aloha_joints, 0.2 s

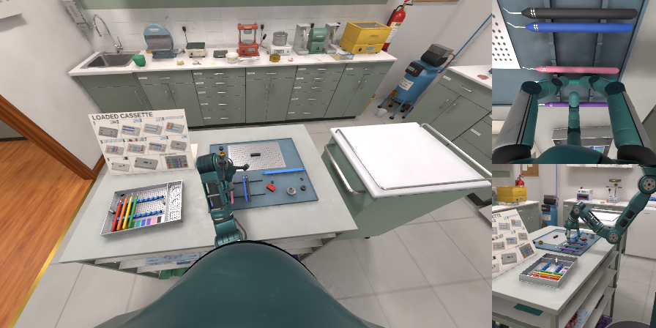R joints -20 21 111 -25 -100 -151, 495 105 55, 0 0 -100, -93 36 0, 21, tips 0 -19 153, 16 9 152, -16 9 152. Torso joints 664. Base. Camera 106 2 693, 63 2 -78, 3 -100 0
[-0.356, 0.374, 1.942, -0.443, -1.739, -2.630, 0.15, 0.000, -0.019, 0.153, 0.016, 0.009, 0.152, -0.016, 0.009, 0.152, 0.664, 0.000, 0.000, 0.000]

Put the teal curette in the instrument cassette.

[-0.356, 0.351, 1.918, -0.440, -1.695, -2.609, 0.15, 0.000, -0.019, 0.153, 0.017, 0.009, 0.153, -0.016, 0.010, 0.153, 0.664, 0.000, 0.000, 0.000]
